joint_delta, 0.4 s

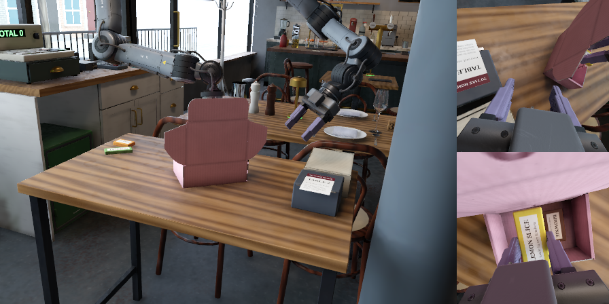R joints 17 4 -59 82 -21 -77 71, 391 75 934, 27 4 -96, 15 -99 0, 45. L joints 28 45 -32 65 -73 6 24, 486 303 1000, 11 -66 -74, -87 -42 25, 61. Torso joints 661. Camera 1486 -93 1305, -92 18 -34, 17 98 5

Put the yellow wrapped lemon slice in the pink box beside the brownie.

R525474467448499523531499 L500499499498500500499500 T501
